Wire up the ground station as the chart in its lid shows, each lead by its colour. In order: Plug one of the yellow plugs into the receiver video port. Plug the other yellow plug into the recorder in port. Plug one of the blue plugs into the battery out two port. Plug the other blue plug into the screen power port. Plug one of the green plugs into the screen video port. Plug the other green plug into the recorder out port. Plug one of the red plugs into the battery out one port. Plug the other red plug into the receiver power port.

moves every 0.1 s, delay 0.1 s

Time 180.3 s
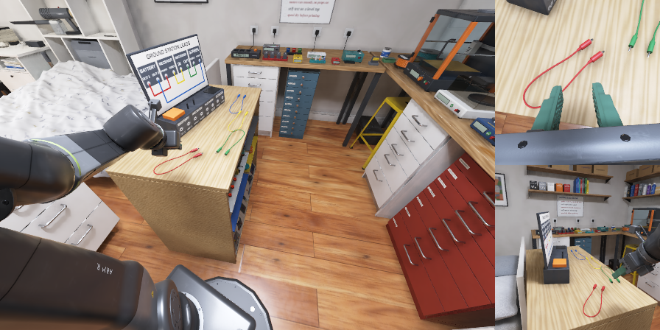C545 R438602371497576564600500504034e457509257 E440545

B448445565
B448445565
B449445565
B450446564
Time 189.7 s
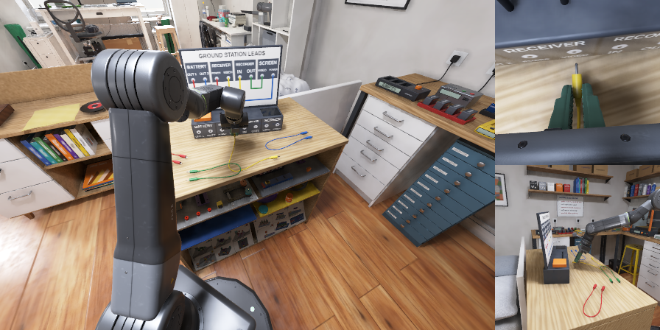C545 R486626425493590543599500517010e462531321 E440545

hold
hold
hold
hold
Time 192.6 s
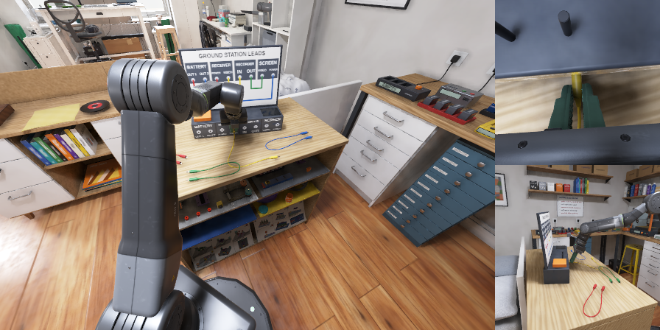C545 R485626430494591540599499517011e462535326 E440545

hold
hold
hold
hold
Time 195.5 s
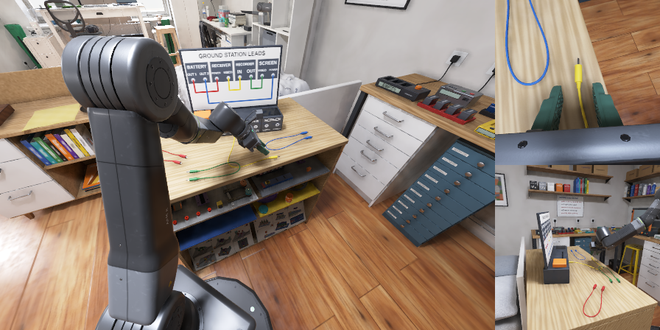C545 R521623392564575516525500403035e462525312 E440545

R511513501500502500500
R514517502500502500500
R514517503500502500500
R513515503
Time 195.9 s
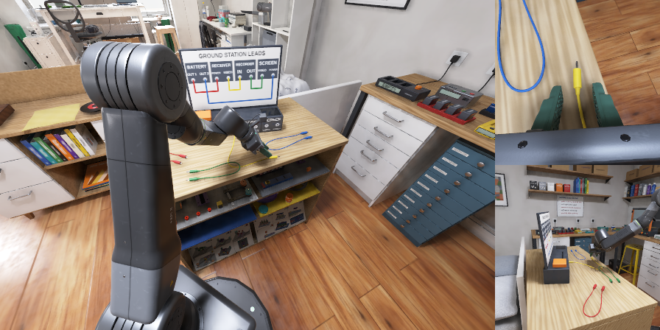C545 R525629393564575514522500402035e465529318 E440545

R511512502
R508508500
R505505500
R503503500
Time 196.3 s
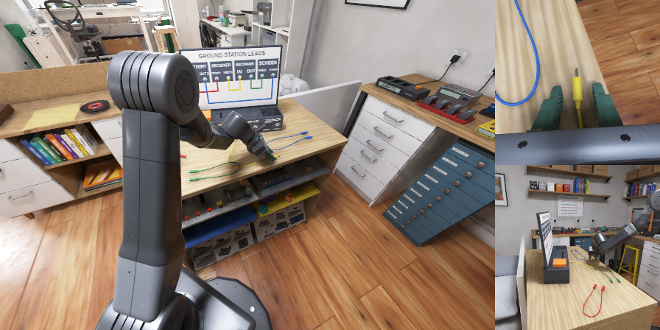C545 R530634394564575514521500402035e468531320 E440545

hold
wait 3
R499499499500500500466
hold
hold
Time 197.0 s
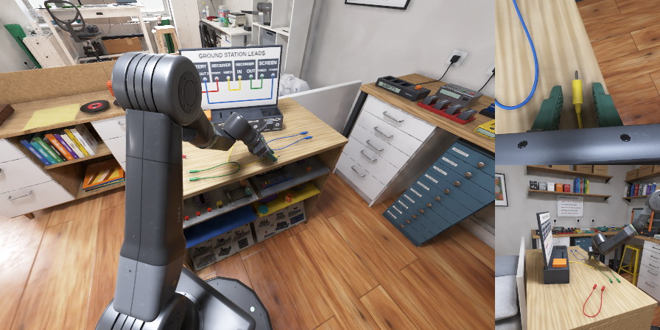C545 R530634394564575514521500402035e468532321 E440545

hold
hold
hold
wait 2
R495493500500497500500
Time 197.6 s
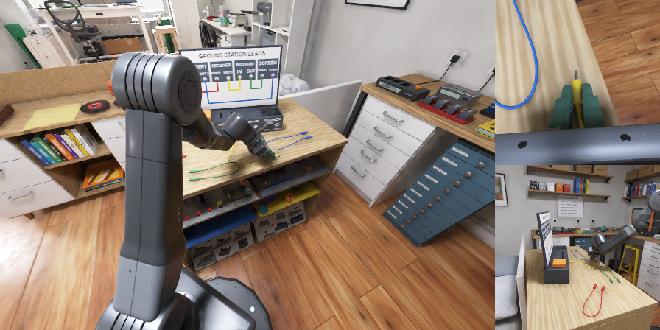C545 R530634394564575514521500402010e468532321 E440545

R490486502500492500500
R487484506500486500500
R485487511500481500500
R484491516500477500500
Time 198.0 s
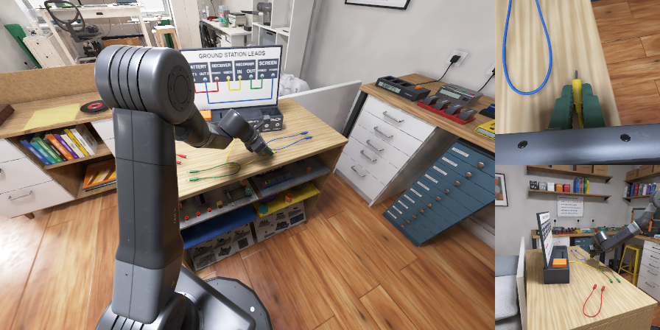C545 R525629397560575526540499408010e466528315 E440545

R484494519500475501500
R484496520500474501500
R483497519500474501500
R483498518498474502500
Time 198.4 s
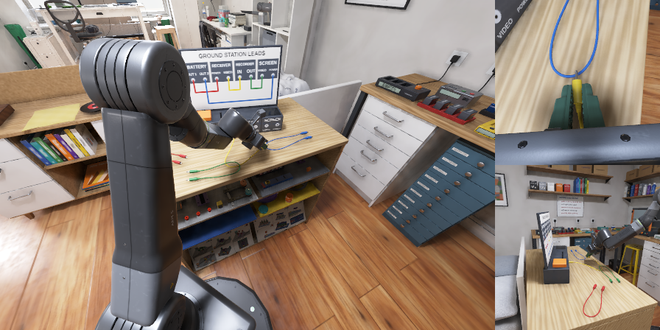C545 R518627406546576546571499430010e466526312 E440545

R483497518498474502500
R482497518499475501500
R483498517499475500500
R483498517500475500500
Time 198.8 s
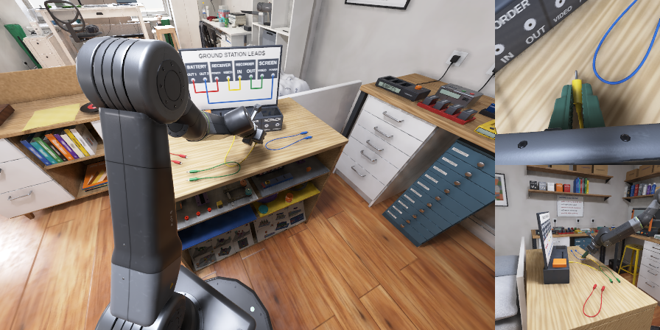C545 R511626414524578558592500461010e466526313 E440545

R482498517502474500500
R481497517503474500500
R481497517502474500500
R483498517501477500500
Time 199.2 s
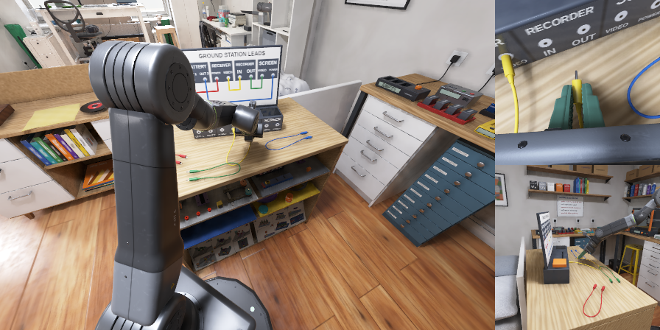C545 R504626421504576565600500493010e467527314 E440545

R486499517501482500500
R490500515501489500500
R495500511500494500500
R497500506
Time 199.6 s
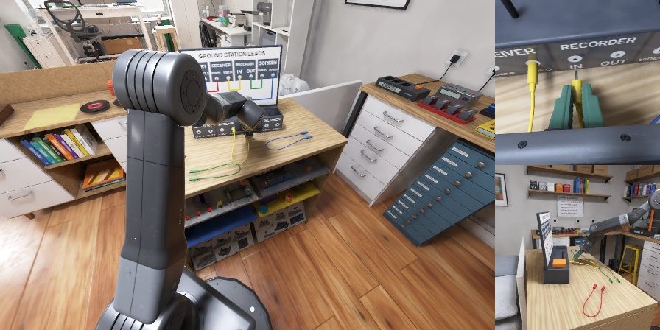C545 R499626428490575565599500516010e470530318 E440545

hold
hold
R500499499
hold
R500499502
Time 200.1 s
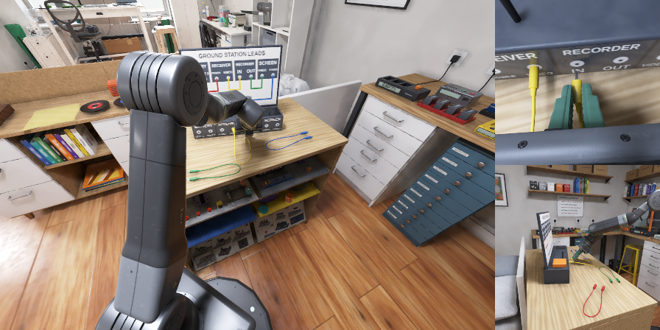C545 R499626429489575565598500517010e471531319 E440545

R500499504
R499500505
R499500504
R499499505
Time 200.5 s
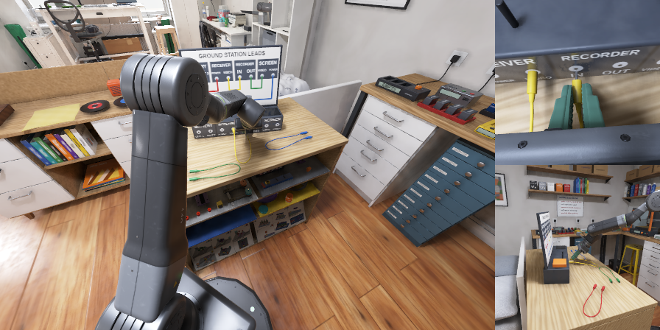C545 R499626431489576565598500517010e471532321 E440545

R498498505
R498499505
R498499506
R498499507
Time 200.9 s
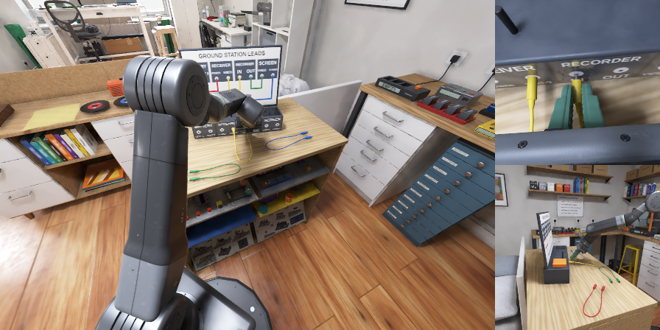C545 R499626433489576564598500517010e470534322 E440545

R498499507
R498499508
R498499510
hold
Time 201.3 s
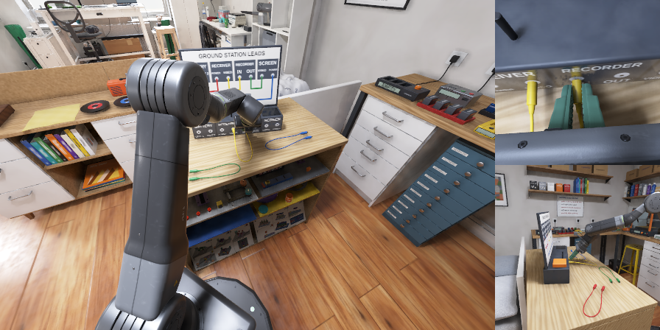C545 R498626435489576563598500517010e470535324 E440545

R498499506
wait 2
R499499502
R499499498
hold
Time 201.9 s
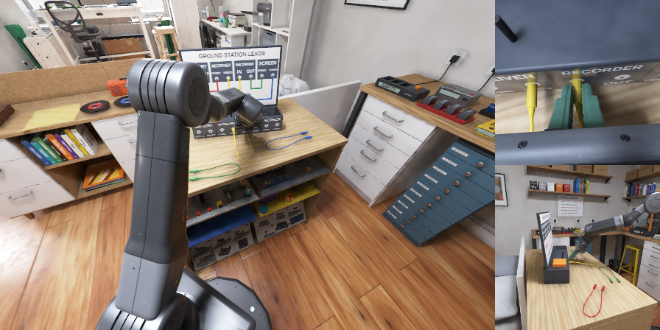C545 R498626435489576564599500517010e470534324 E440545

R499499498
hold
hold
R499498498500500500524
hold
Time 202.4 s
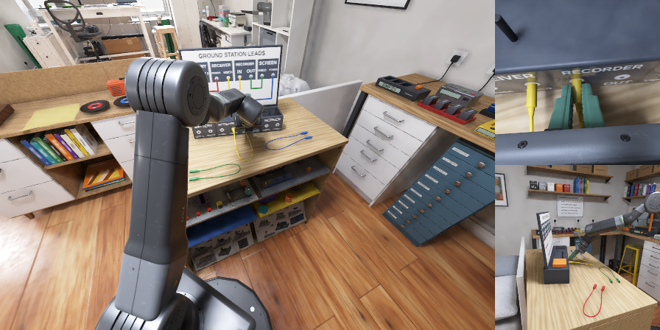C545 R498626434489576565599500517010e470534323 E440545

hold
hold
hold
hold
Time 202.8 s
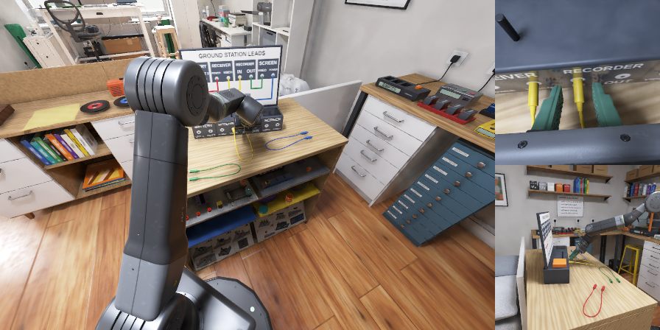C545 R498626434489576565599500517034e470534323 E440545

R501496497500501500500
R502488493500502500500
R507482491501506500500
R516482491501511500500
R528488494500517500500
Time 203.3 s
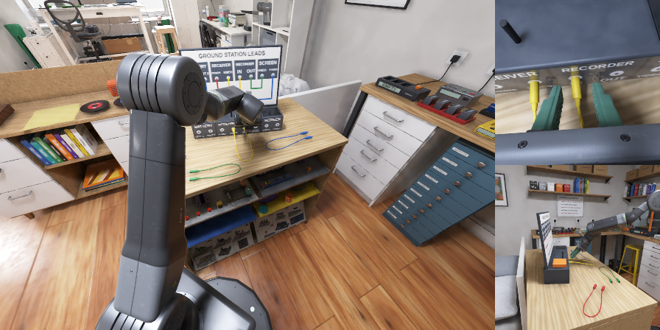C545 R501620431493575566599500510034e469530318 E440545

R539495500501522500500
R545502503501525500500
R548504504501526500500
R549504504501527499500
